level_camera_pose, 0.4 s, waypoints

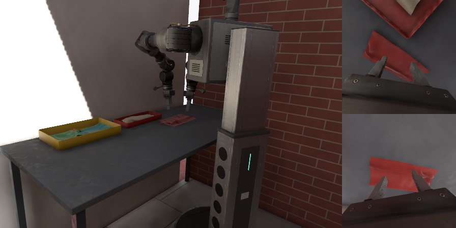R 132 355 1567, -8 100 2, -19 0 -98, 67. L 5 357 1587, 14 99 -4, 20 1 98, 64. Base. Camera 448, 1 25 97, 100 -4 0
R533589642492600502481500402067 L501589647514599496520501598064 B500500500

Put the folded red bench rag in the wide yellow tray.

R526601637493600505442500419070 L506601652515598489559501581068
